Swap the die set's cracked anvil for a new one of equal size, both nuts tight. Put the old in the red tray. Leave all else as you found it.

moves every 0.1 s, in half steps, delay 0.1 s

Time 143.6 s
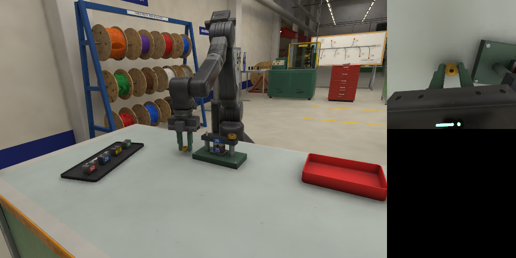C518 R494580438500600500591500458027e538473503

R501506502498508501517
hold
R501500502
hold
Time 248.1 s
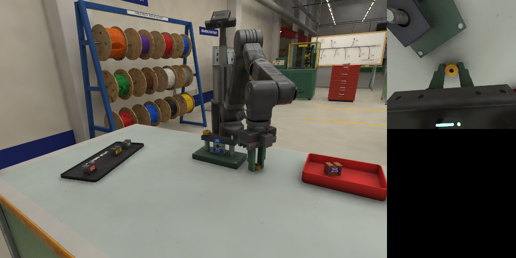C518 R551580401500600500585500552027e561483485

R500446503498438501500
R498442504498416501500
R496440505500404500500
R492440509500400500500
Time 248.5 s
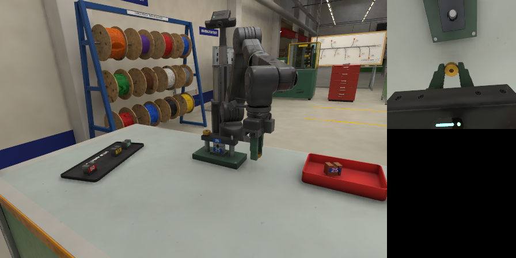C518 R550568402500600500544500590027e560480489

R489442511500398500500
R483446518500398500500
R476454524500398500500
R469464532500400500500
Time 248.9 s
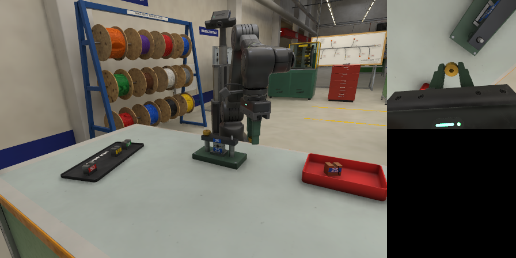C518 R546557405500600500470500595027e559476494

R463480537500400500500
R459492542500400500500
R459500542500410500500
R464502538500424500500
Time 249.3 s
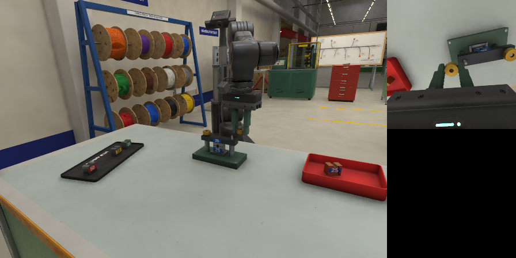C518 R538555413500600500415500552027e555473501

R474506525500450500500
R487510513501476502500
R496506505
hold
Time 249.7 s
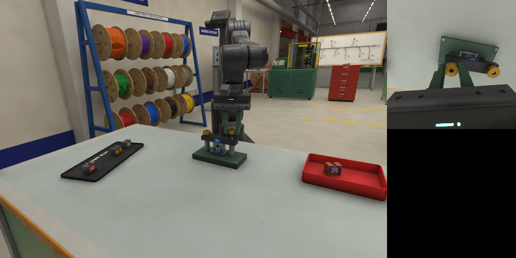C518 R534557416500600501405500530027e554472502

hold
hold
R500506503
R500514503
R501516502
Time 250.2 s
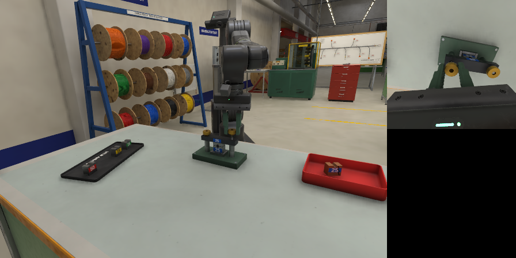C518 R534558416500600501405500531027e554472502

R501514502
hold
hold
R500502503500548500500
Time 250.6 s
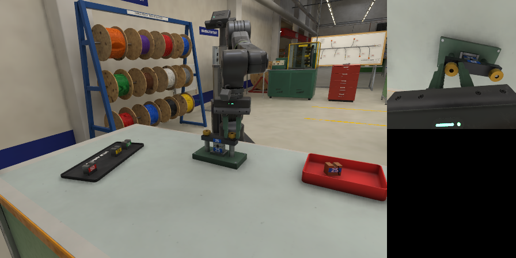C518 R534560416500600501405500531027e554472501

R500502503500598500500
R500502503498620501500
R500502503498622501500
R500502503500620500500
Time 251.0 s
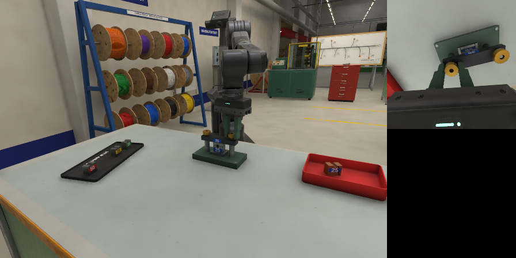C518 R534560416500600500445500584027e554472502

R500502503500620500500
R500502503500622500500
R500502503500622500500
R501502504500622500500
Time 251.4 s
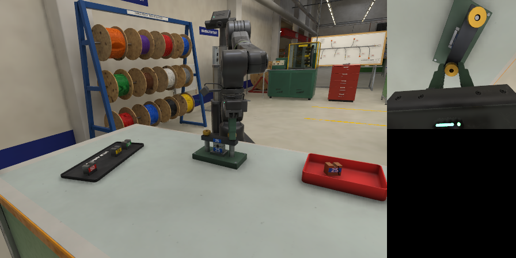C518 R534560416500600500531500595027e554472502

R501502504500620500500
R501502504500620500500
R501502504500622500500
R501500504500622500500
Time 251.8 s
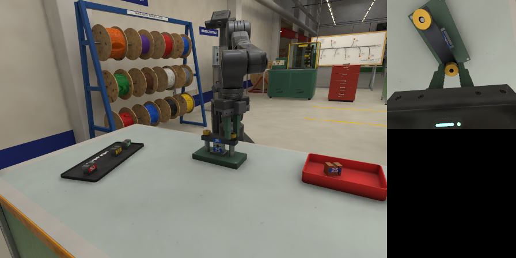C518 R534560416500600500593500536027e554472502

R501500504500622500500
R501500504501622502500
R501500504501620502500
R502500503500620500500
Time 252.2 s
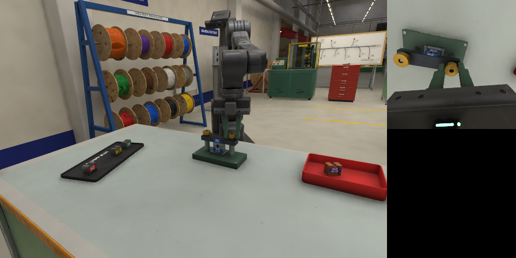C518 R534560416500600500587500450027e554472502

R502500503500620500500
R502500503500622500500
R502500503500622500500
R501500502500620500500
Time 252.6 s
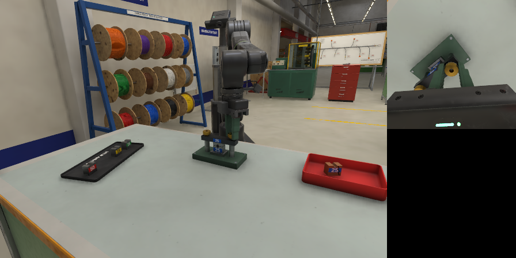C518 R534560416500600500515500401027e554472502

R501500502500620500500
R501500502500620500500
R501500502500620500500
R501500502500620500500
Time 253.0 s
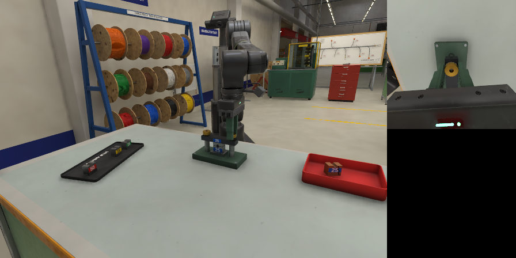C518 R534560416500600500433500426027e554472502

R501500502500612500500
R501500502500570500500
R501500502500526500511
hold
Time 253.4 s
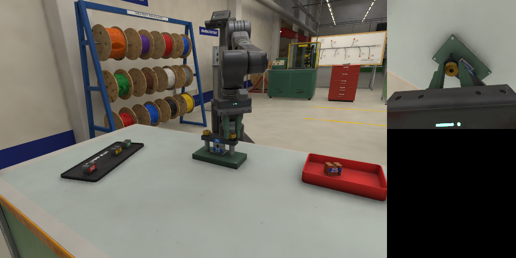C518 R534560416500600500402500481027e554472502

hold
hold
hold
R500498503
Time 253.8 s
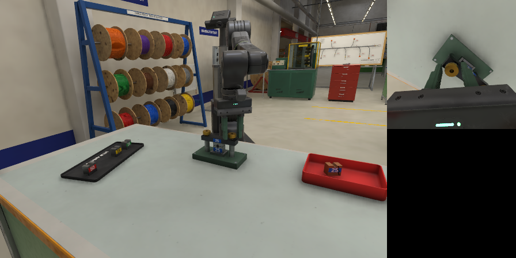C518 R534560416500600500402500481038e554472502

hold
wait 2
R500498503500450500500
R500498503500400500500
R501498502500382500500
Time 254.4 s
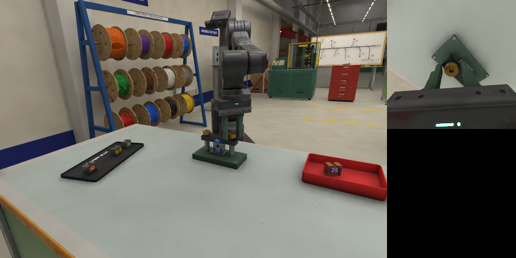C518 R534560416500600500415500448038e554472502

R501498502500380500500
R501498502500378500500
R500498503500378500500
R500498503500380500500
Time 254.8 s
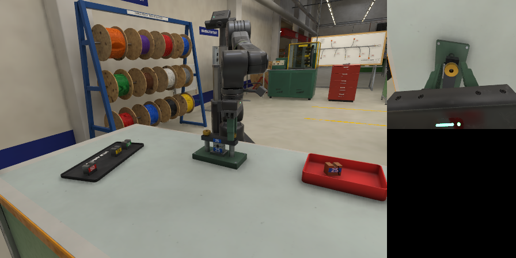C518 R534560416500600500487500401038e554472502

R500498503500380500500
R501498502502380499500
R501498502502380499500
R501498502500378500500
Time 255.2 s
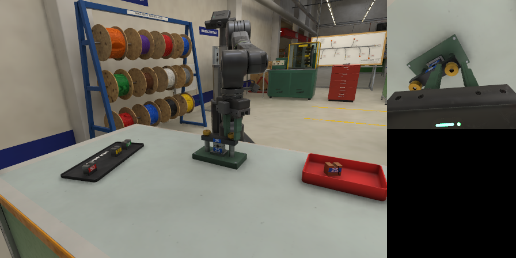C518 R534560416500600500569500428038e554472501

R500498503500378500500
R500498503500380500500
R501500502500380500500
R501498502500378500500
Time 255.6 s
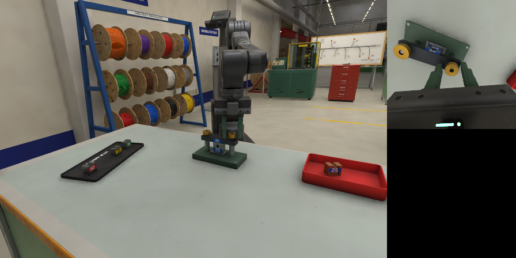C518 R534560416500600500600500510038e554472502

R501498502500378500500
R500498503499380498500
R500500503499380498500
R500498503500380500500
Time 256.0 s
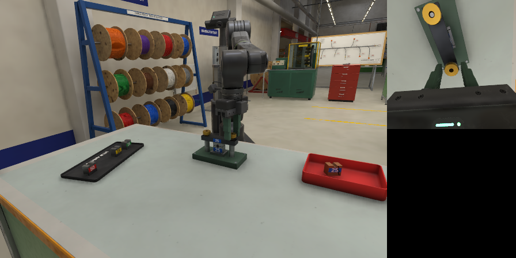C518 R534560416500600500554500584038e554472502

R501498502500380500500
R501498502500378500500
R501500502500386500462
R501500502498428501500
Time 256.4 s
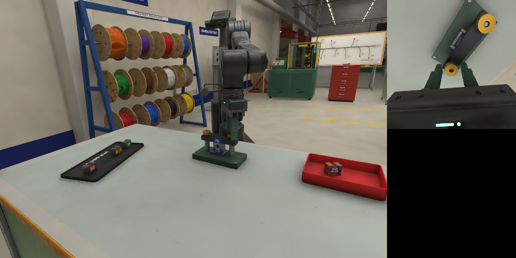C518 R534560416500600501470499595038e554472501

hold
hold
hold
hold
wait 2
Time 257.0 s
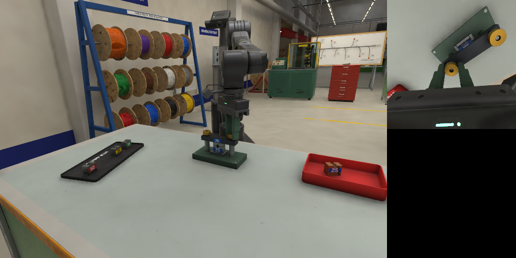C518 R534560416500600500460500591027e554472502

R500498503500508500500
R500498503500550500500
R500498503500594500500
R500498503500616500500
R500498503500620500500
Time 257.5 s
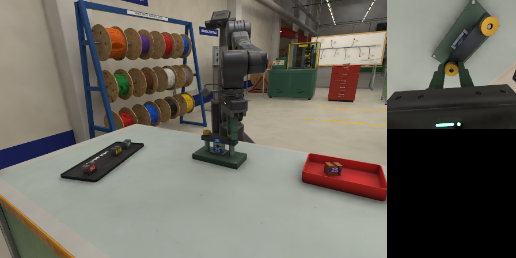C518 R534560416500600500505500600027e554472502

R500498503500622500500
R500498503500622500500
R500498503500620500500
R500498503500620500500
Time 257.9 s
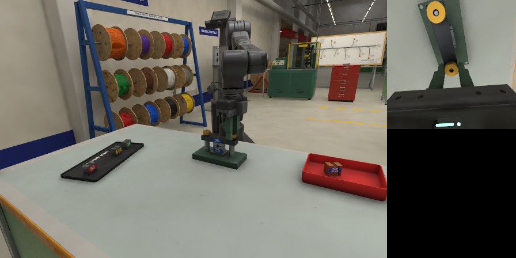C518 R534560416500600500581500558027e554472502

R500498503500622500500
R500498503500622500500
R500498503500620500500
R500498503500620500500
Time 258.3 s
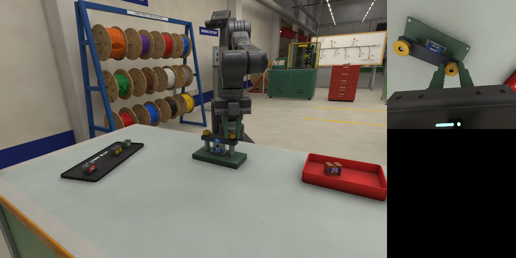C518 R534560416500600500596500472027e554472502

R500498503500622500500
R500498503500622500500
R501498502501620502500
R501498502501620502500
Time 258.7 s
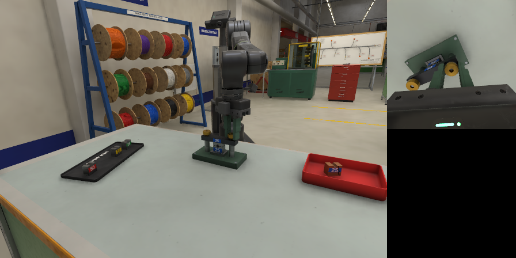C518 R534560416500600500538500408027e554472502

R501498502500620500500
R501498502500622500500
R500498503500622500500
R501498502500620500500
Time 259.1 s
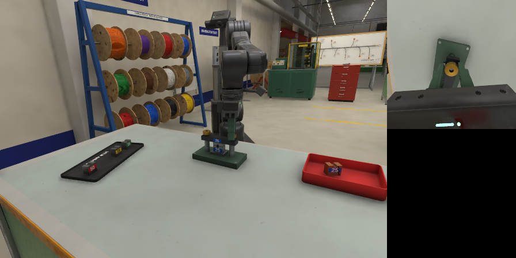C518 R534560416500600500451500413027e554472502

R501498502500620500500
R501498502500614500500
R501498502500572500500
R501498502500526500511
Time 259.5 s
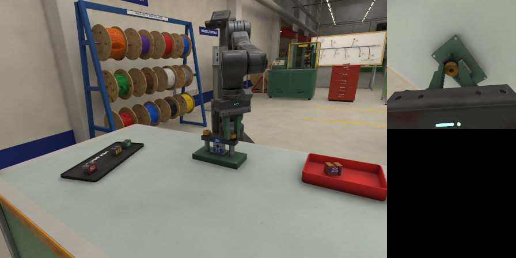C518 R534560416500600500403500477027e554472502

hold
hold
hold
hold
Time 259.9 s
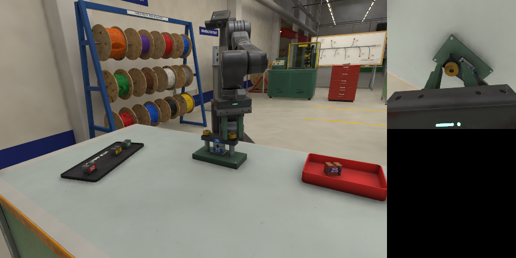C518 R534560416500600500402500481038e554472502

hold
R500498503500450500500
R500498503500400500500
R500498503500382500500
R501498502500380500500
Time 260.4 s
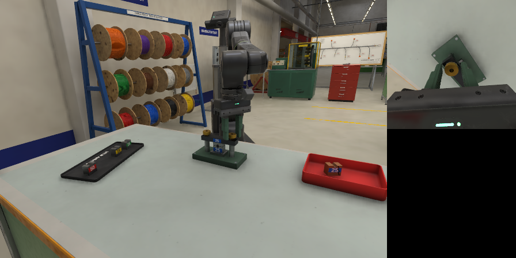C518 R534560416500600500421500439038e554472502

R501498502500378500500
R501500502500378500500
R500500503500380500500
R500498503500380500500
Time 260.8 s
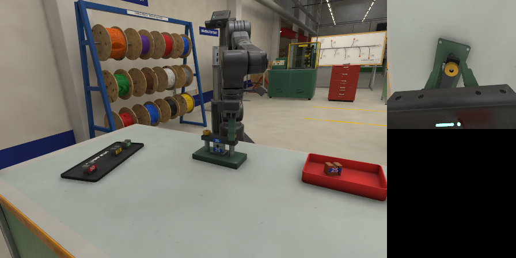C518 R534560416500600500499500400038e554472502

R500498503500380500500
R501498502500378500500
R501498502500378500500
R501498502500380500500
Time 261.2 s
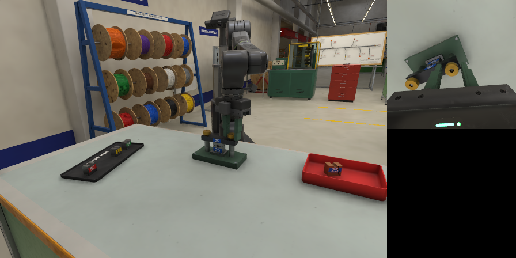C518 R534560416500600500577500437038e554472502

R500498503500380500500
R500500503500380500500
R500500503500378500500
R501498502500378500500
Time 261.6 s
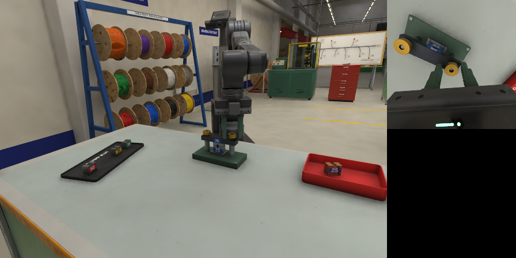C518 R534560416500600500598500521038e554472502

R501498502500380500500
R501498502500380500500
R500498503500380500500
R500498503500378500500
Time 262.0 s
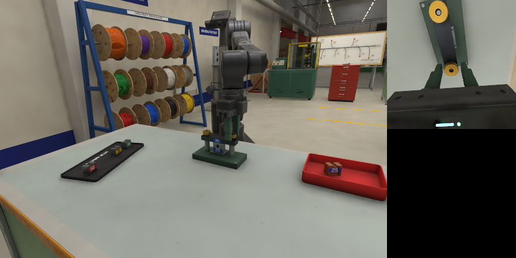C518 R534560416500600500545500589038e554472502

R501498502500378500500
R501500502500388500462
R501500502500430500500
R500498503500474500500
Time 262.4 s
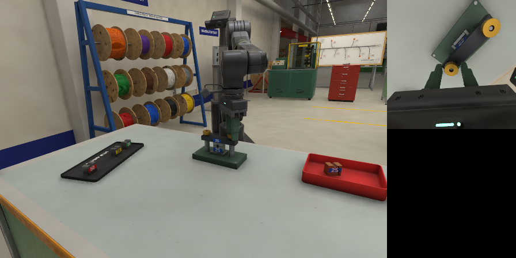C518 R534560416500600500464500593038e554472501

hold
R500498503
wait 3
R500498503498508501500
R500498503498550501500
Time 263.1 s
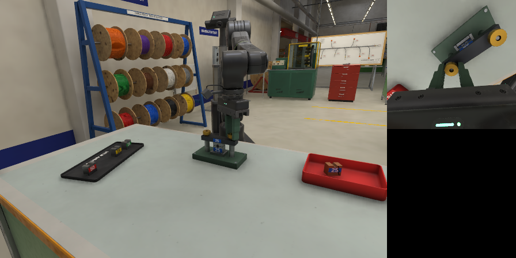C518 R534560416500600500460500592027e554472502

R500498503500596500500
R500498503500618500500
R500498503500620500500
R500498503500620500500
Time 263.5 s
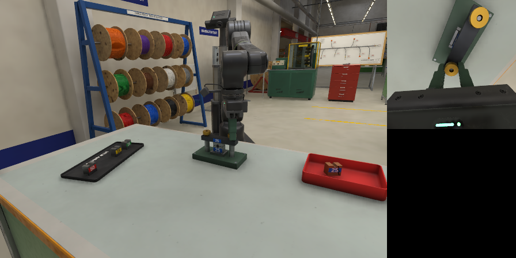C518 R534560416500600500527500596027e554472502

R500498503500622500500
R500498503500622500500
R500498503500622500500
R500498503501622502500
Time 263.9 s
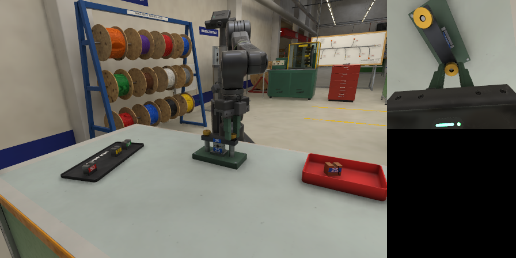C518 R534560416500600500592500539027e554472502

R500498503501620502500
R501498504500620500500
R501498504500622500500
R501498504501622502500
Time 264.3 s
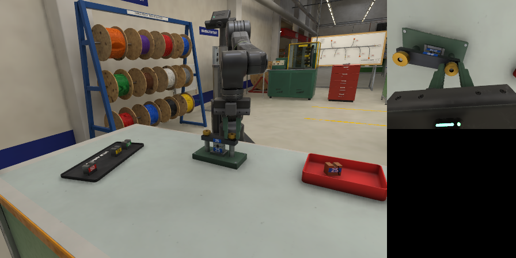C518 R534560416500600500588500452027e554472502

R501498504501620502500
R501498504500620500500
R502498503500620500500
R502498503501622502500
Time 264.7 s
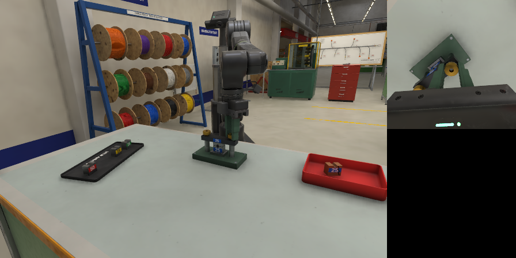C518 R534560416500600500517500401027e554472502

R501498502500622500500
R501498502500620500500
R501498502500620500500
R501498502500622500500
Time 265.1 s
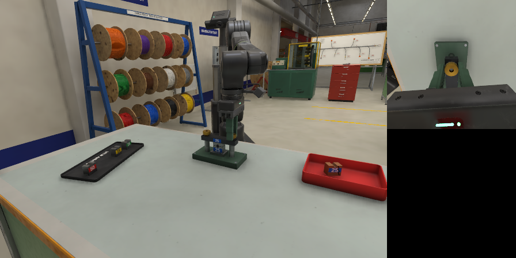C518 R534561416500600500434500425027e554472502

R501498502500614500500
R501498502500570500500
R501498502500526500511
hold
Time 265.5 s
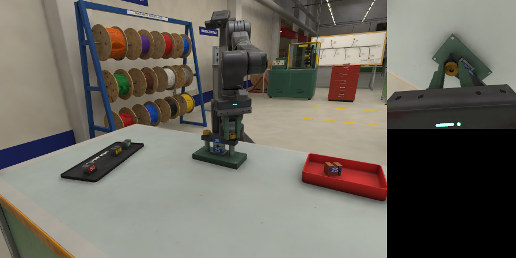C518 R534561416500600500402500481027e554472502

hold
hold
hold
hold
